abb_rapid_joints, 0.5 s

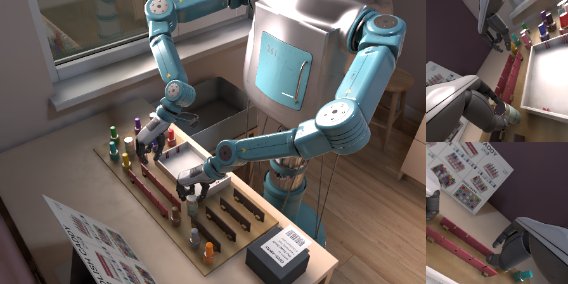R joints 84 25 -114 94 31 -64 102, 539 -113 120, 8 -1 -100, 99 -11 8, 7, tips 15 30 124, 16 62 125, 6 43 74. L joints 80 25 -115 85 42 -27 53, 514 58 77, 2 -3 -100, -76 64 -4, 20, tips 15 -22 124, 15 -69 126, 6 -45 63. Torso joints 397. Base. Camera 947 677 922, -49 -59 -64, -78 63 1
T_ROB_R: MoveAbsJ [84.0,24.5,-114.0,93.6,31.4,-64.1,101.9], vmax, fine, tool0;
T_ROB_R: g_MoveTo 7.4;
T_ROB_R: Set_thumb [15.3,30.4,124.0];
T_ROB_R: Set_index [15.6,62.4,125.1];
T_ROB_R: Set_middle [5.9,43.3,74.2];
T_ROB_L: MoveAbsJ [79.7,25.2,-114.7,84.7,42.5,-27.0,53.4], vmax, fine, tool0;
T_ROB_L: g_MoveTo 19.9;
T_ROB_L: Set_thumb [14.9,-22.1,124.1];
T_ROB_L: Set_index [15.1,-68.8,125.6];
T_ROB_L: Set_middle [6.3,-45.1,63.3];
Set_torso [397.3];
Set_base [0.0,0.0,0.0];

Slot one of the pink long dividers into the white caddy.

T_ROB_R: MoveAbsJ [76.8,16.1,-114.3,82.7,27.4,-62.3,104.5], vmax, fine, tool0;
T_ROB_R: g_MoveTo 7.5;
T_ROB_R: Set_thumb [15.3,30.4,123.9];
T_ROB_R: Set_index [15.5,62.9,125.2];
T_ROB_R: Set_middle [5.9,43.2,74.1];
T_ROB_L: MoveAbsJ [85.9,29.6,-117.7,84.4,52.5,-24.1,46.6], vmax, fine, tool0;
T_ROB_L: g_MoveTo 23.4;
T_ROB_L: Set_thumb [14.8,-20.1,124.1];
T_ROB_L: Set_index [15.2,-74.1,125.5];
T_ROB_L: Set_middle [6.3,-43.8,72.9];
Set_base [-0.1,0.1,0.0];
